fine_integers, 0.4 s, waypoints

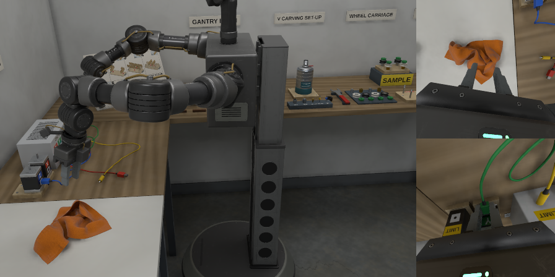R 729 -146 896, 36 3 -93, -8 100 0, 18. L 534 479 1005, 25 2 -97, -31 -94 -10, 37. Base. Camera 87 1452 1628, 3 -89 -45, -100 -2 -3
72869,-14604,89647,-1123,27737,210,1789,53428,47858,100452,-30151,5026,-3795,3685,0,0,0

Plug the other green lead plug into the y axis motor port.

73410,-14637,89625,-1154,27521,239,48,53855,47921,100146,-30170,5030,-3720,3685,20,-1,12
